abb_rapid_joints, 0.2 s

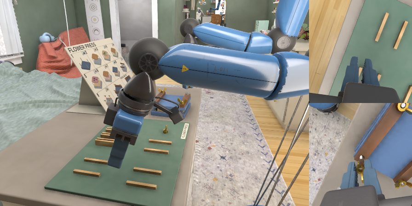R joints 1 2 102 0 -105 -131, 449 -220 96, 0 0 -100, 76 65 0, 15. L joints 12 6 94 0 -79 0, 540 310 84, 34 7 -94, 20 -98 0, 11. Torso joints 752. Base. Camera 354 680 362, 24 -90 -36, -97 -25 -2
T_ROB_R: MoveAbsJ [0.7,2.4,102.3,-0.1,-104.6,-130.9], vmax, fine, tool0;
T_ROB_R: g_MoveTo 14.9;
T_ROB_L: MoveAbsJ [11.7,5.6,93.8,0.2,-79.0,-0.1], vmax, fine, tool0;
T_ROB_L: g_MoveTo 11.5;
Set_torso [751.6];
Set_base [0.0,0.0,0.0];

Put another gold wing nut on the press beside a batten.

T_ROB_R: MoveAbsJ [0.4,2.4,102.0,-0.1,-104.3,-130.2], vmax, fine, tool0;
T_ROB_R: g_MoveTo 7.6;
Set_base [0.1,-0.1,0.0];
